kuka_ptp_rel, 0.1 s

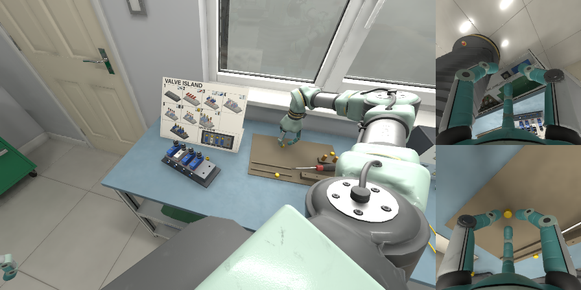R joints 67 84 -90 72 -109 80 -6, 353 -664 817, 0 0 -100, -88 48 0, 30, tips 0 -23 147, 20 11 147, -20 11 146. L joints 87 62 -83 126 -128 117 56, 391 289 960, 0 1 -100, 86 51 0, 41, tips 0 28 146, 25 -14 147, -25 -15 147. Torso joints 358. Base. Head -38 46. Camera 88 -51 1394, 55 -43 -72, -61 -79 0

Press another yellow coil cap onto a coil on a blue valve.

R: PTP_REL {A1 -0.69, A2 -0.35, A3 -0.11, A4 -0.46, A5 0.61, A6 -0.96, A7 0.13}
R: GRIP(30.0)
L: GRIP(41.6)
